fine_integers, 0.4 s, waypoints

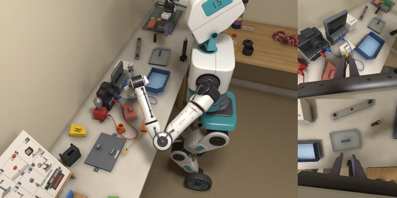R 320 -425 993, 0 0 -100, -32 -95 0, 32. L 436 98 928, 20 -60 -77, -76 -59 27, 10. Base. Camera 177 1103 1928, 12 -68 -72, -98 -18 0
32041,-42461,99254,30970,-5166,38,3170,43572,9837,92845,23511,-10136,6074,1050,0,0,0

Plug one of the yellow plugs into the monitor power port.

32045,-42515,99241,31052,-4922,29,3170,47391,-317,91065,27309,-6626,5596,0,-2,-3,-1
